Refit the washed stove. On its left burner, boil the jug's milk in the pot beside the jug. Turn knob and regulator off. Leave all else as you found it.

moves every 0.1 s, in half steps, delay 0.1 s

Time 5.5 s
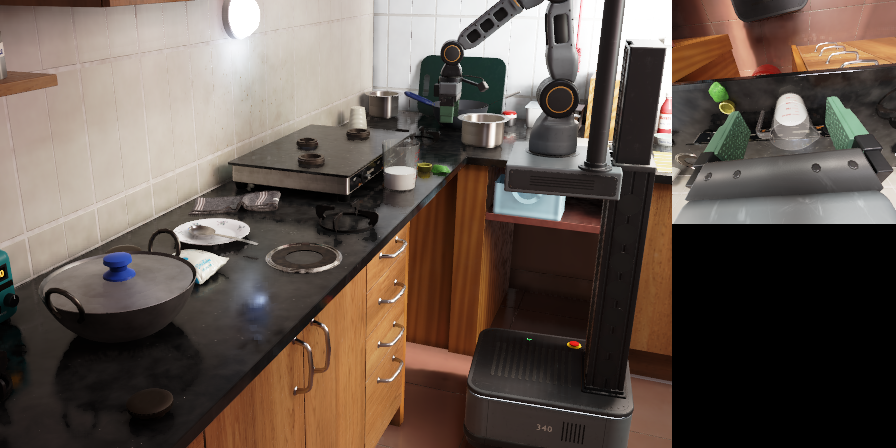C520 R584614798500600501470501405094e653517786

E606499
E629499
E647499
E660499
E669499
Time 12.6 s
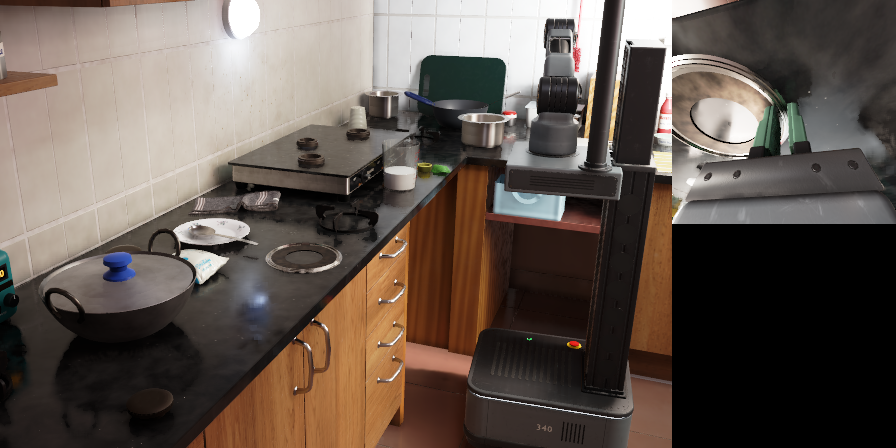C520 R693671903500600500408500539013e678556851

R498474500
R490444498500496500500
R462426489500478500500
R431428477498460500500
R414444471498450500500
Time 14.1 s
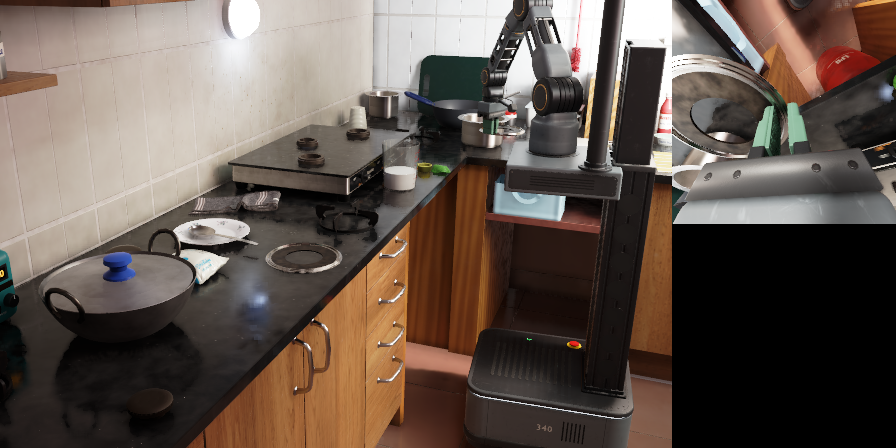C520 R634645886501600500430500429013e649533831

R397470485500444502500
R398466488500444500500
R398460490500444500500
R397456492500444500500
R405458491500448502500
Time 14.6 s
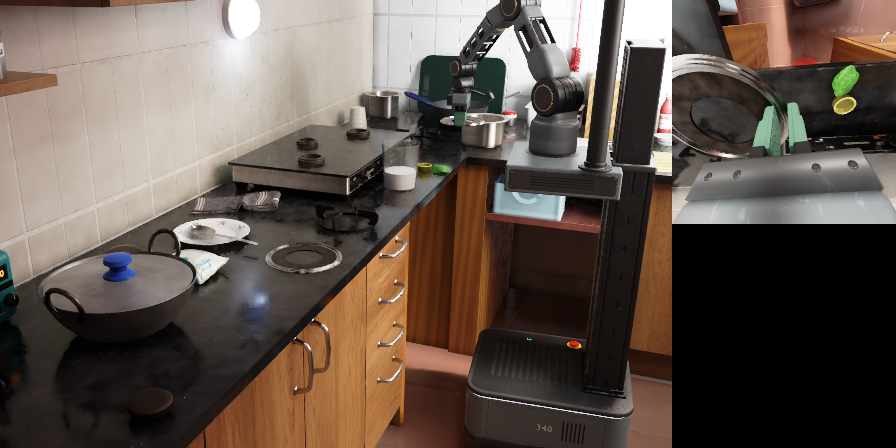C520 R609637883500600500471500404013e638532826

R428468493500460502500
R451476496502474500500
R476488498502486500500
R494496501
hold
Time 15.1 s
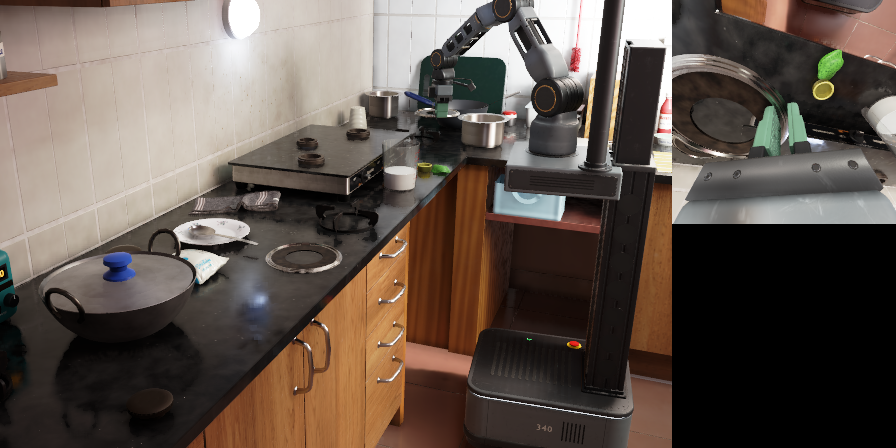C520 R591629881500600500504500400013e632533823

hold
B501500501
B509500506
B523500517
B537501529
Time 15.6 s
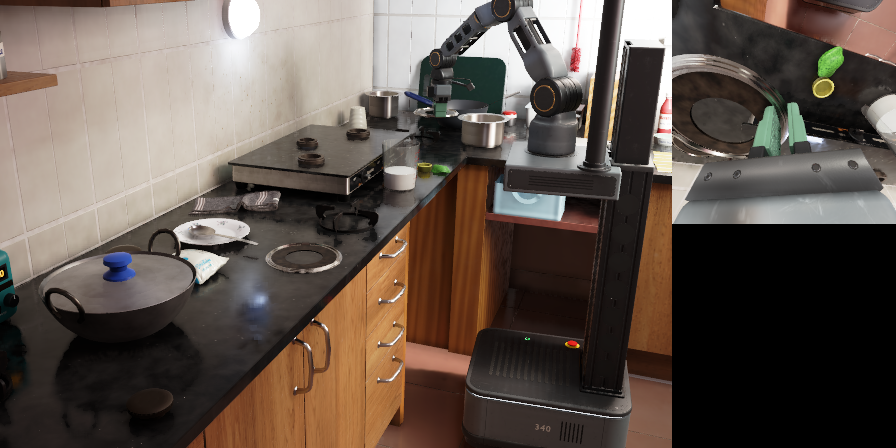C520 R588629882500600500505500400013e631533823

R492502500 B548502537
B554502541
B554502539
B549502535
B539501528
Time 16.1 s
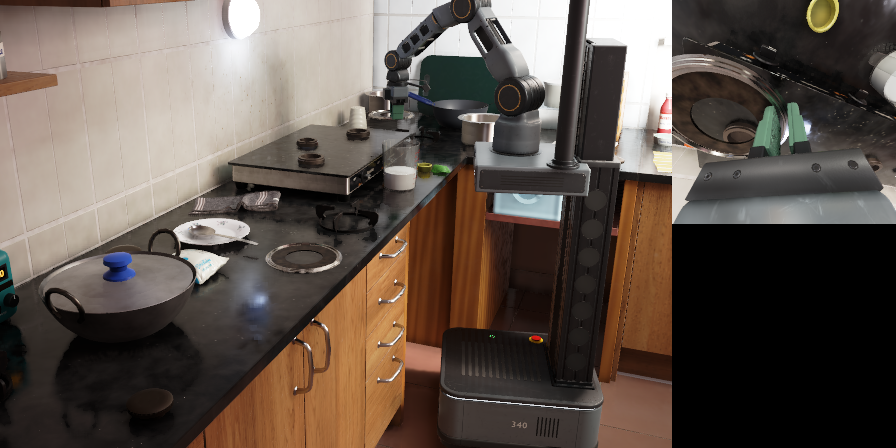C520 R548629875500600500519500402013e601533823

R503498499 B524501516
R506498501
hold
hold
hold
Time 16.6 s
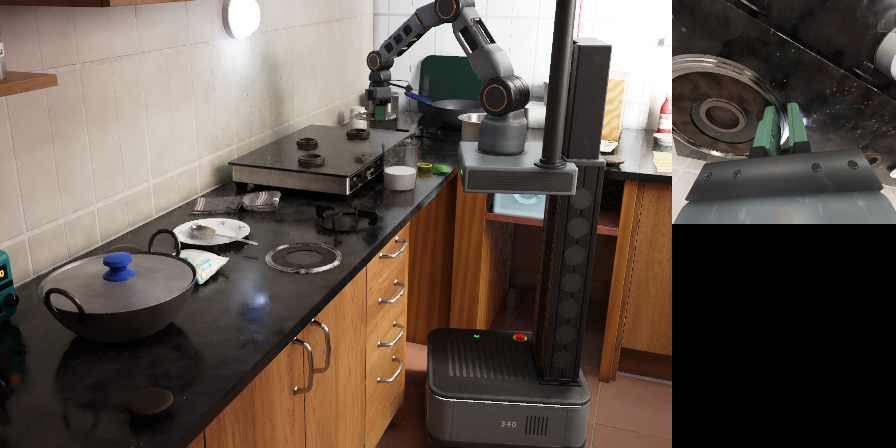C520 R536629872500600500523500403013e588533822

hold
hold
R475500488500488500500
R448502474500474500500
R425504463500464500500
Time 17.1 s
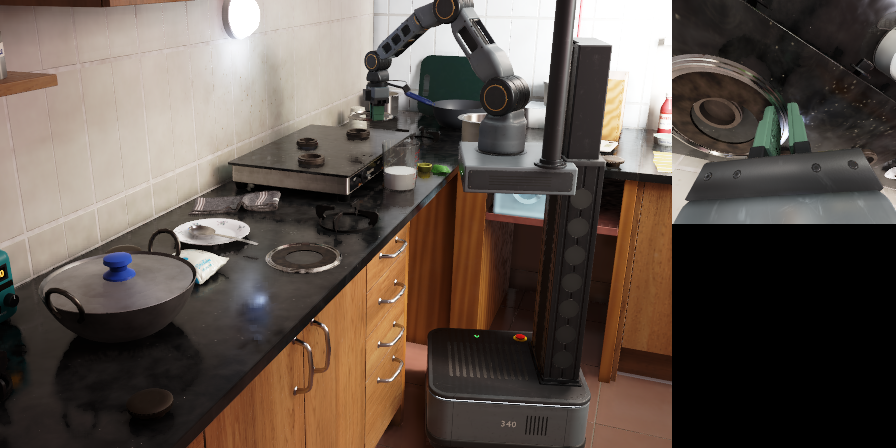C520 R532629870500600500529500404013e587534822

R410504456500456500500
R403506453502452501500
R399506451501452503500
R405508454499456502500
R416514459500458500500
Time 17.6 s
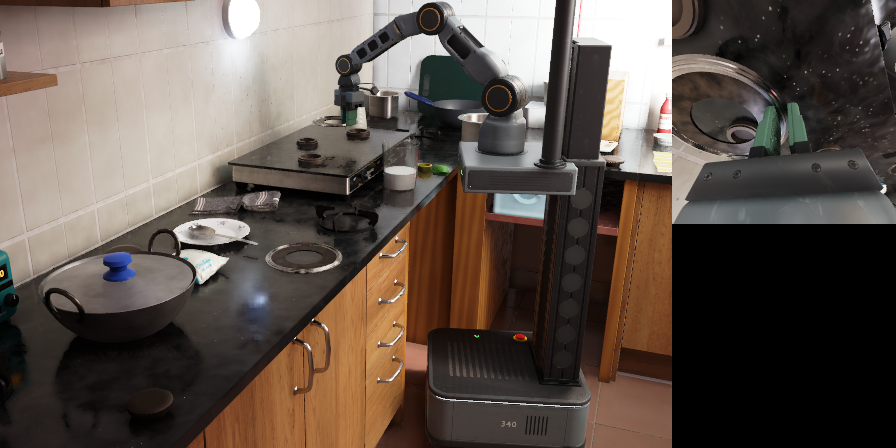C520 R507631858500600500566500425013e574542819

R443524471500472500500
R471528487499486502500
R490520498
hold
hold
